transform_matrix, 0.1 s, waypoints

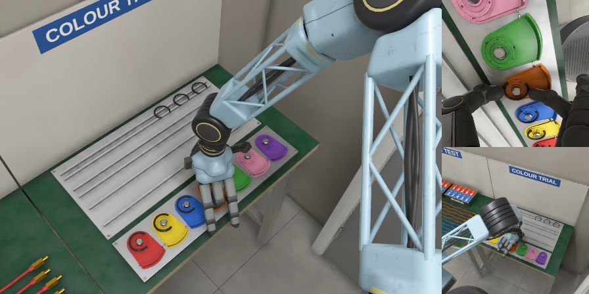R 616 -161 2, 0 4 -100, -96 28 1, 43, tips 0 -33 154, 30 119 162, 0 34 155, -30 119 162. Camera 186 172 951, 44 -38 -81, -58 -81 6
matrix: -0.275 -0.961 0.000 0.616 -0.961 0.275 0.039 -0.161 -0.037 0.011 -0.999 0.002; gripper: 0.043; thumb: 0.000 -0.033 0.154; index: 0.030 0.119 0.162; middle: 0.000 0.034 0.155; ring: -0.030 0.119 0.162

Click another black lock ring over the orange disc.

matrix: -0.282 -0.959 0.005 0.615 -0.959 0.282 0.039 -0.161 -0.039 0.006 -0.999 0.002; gripper: 0.027; thumb: 0.000 -0.031 0.157; middle: 0.000 0.029 0.159; ring: -0.030 0.119 0.161
